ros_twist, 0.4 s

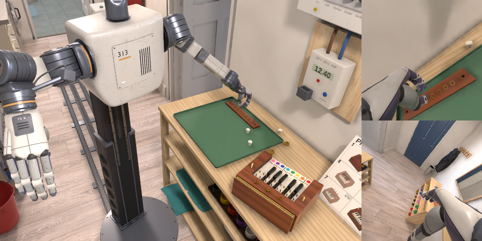R 390 -410 577, 0 0 -100, 94 -34 0, 96, tips 15 -12 123, 21 106 124, 4 106 125, -13 107 122, -28 104 102. L 92 715 74, 0 2 -100, -25 -97 -2, 14, tips 15 -33 124, 23 -61 125, 6 -61 125, -10 -40 66, -22 -39 59. Base. Camera 905 -492 1056, -59 53 -61, 66 75 0

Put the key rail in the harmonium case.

right_twist: {linear: {x: 0.000, y: 0.000, z: 0.000}, angular: {x: 0.00, y: 0.00, z: 0.00}}
right_gripper: {position: 0.096}
right_thumb: {thumb_x: 0.000, thumb_y: 0.000, thumb_z: 0.000}
right_index: {index_x: 0.000, index_y: 0.000, index_z: 0.000}
right_middle: {middle_x: 0.000, middle_y: 0.000, middle_z: 0.000}
right_ring: {ring_x: 0.000, ring_y: 0.000, ring_z: 0.000}
right_little: {little_x: 0.000, little_y: 0.000, little_z: 0.000}
left_twist: {linear: {x: 0.000, y: 0.000, z: -0.005}, angular: {x: 0.00, y: 0.00, z: 0.00}}
left_gripper: {position: 0.043}
left_thumb: {thumb_x: 0.000, thumb_y: 0.048, thumb_z: 0.000}
left_index: {index_x: -0.001, index_y: -0.049, index_z: 0.000}
left_middle: {middle_x: 0.000, middle_y: -0.047, middle_z: 0.000}
left_ring: {ring_x: 0.000, ring_y: 0.000, ring_z: 0.000}
left_little: {little_x: 0.000, little_y: 0.000, little_z: 0.000}
cmd_vel: {linear: {x: 0.000, y: 0.000}, angular: {z: 0.000}}
